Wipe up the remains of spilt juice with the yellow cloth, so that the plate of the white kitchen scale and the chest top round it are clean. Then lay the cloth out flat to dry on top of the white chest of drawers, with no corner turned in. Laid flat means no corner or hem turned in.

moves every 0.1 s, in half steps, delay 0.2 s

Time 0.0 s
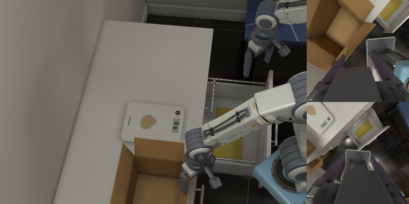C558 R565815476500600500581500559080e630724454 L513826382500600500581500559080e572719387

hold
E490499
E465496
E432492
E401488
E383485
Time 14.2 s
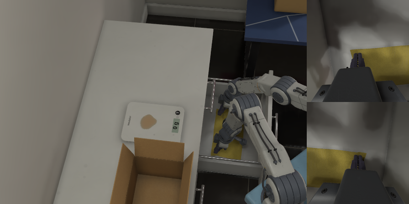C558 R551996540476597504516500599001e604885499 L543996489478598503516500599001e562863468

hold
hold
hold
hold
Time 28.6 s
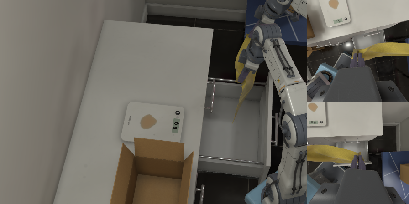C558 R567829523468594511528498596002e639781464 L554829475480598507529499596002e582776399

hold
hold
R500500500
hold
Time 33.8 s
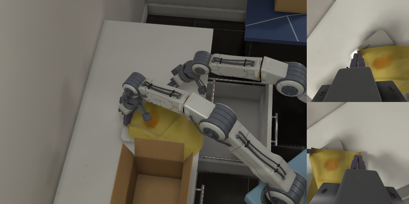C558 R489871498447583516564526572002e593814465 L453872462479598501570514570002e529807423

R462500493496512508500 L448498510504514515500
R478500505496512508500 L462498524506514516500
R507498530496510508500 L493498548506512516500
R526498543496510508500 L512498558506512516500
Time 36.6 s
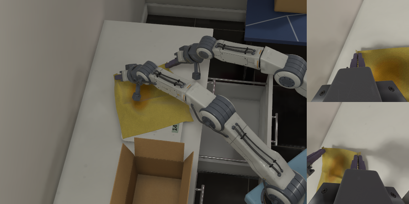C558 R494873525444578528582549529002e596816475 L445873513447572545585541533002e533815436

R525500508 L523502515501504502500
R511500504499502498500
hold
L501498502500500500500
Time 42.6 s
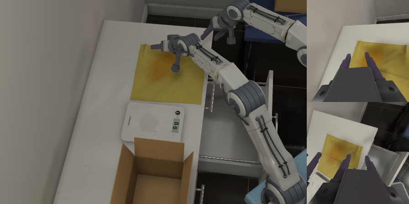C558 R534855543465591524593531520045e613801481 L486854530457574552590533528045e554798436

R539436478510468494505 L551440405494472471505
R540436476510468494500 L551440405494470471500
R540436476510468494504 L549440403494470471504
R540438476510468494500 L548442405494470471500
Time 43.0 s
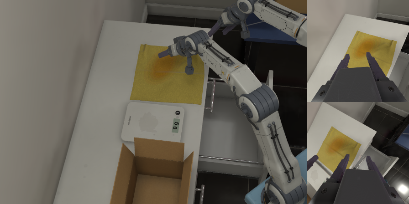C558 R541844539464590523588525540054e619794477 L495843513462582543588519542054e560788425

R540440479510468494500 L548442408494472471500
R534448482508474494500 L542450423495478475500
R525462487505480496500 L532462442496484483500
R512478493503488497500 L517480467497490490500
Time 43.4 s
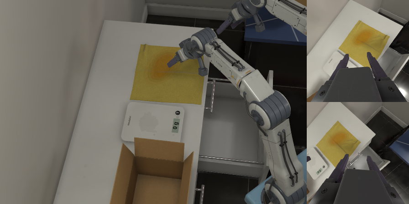C558 R548833535463590521580519557058e625789474 L503833497469589534582507557058e565783416

R505490496502494499503 L507492486498496494503
hold
R500500500 L500500500
hold
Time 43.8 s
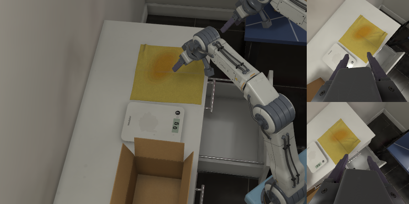C558 R549830534463591521577518561061e626789473 L505830493472591532580503560061e566782414

hold
hold
hold
hold
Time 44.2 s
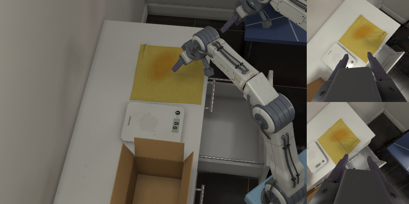C558 R549830534463591521577518561061e626789473 L505830493472591532580503560061e566782414

hold
hold
hold
hold
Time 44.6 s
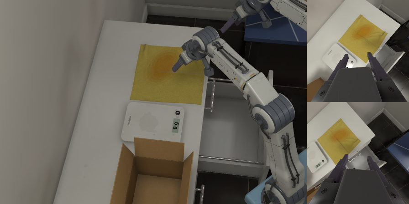C558 R549830534463591521577518561061e626789473 L505830493472591532580503560061e566782414

hold
hold
hold
hold
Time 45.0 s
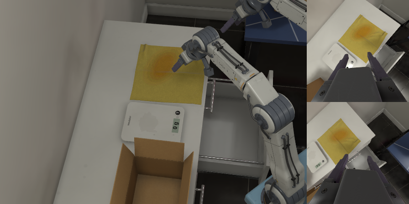C558 R549830534463591521577518561061e626789473 L505830493472591532580503560061e566782414

hold
hold
hold
hold
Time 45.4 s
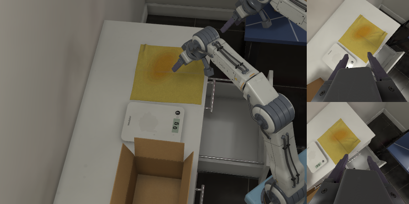C558 R549830534463591521577518561061e626789473 L505830493472591532580503560061e566782414

done
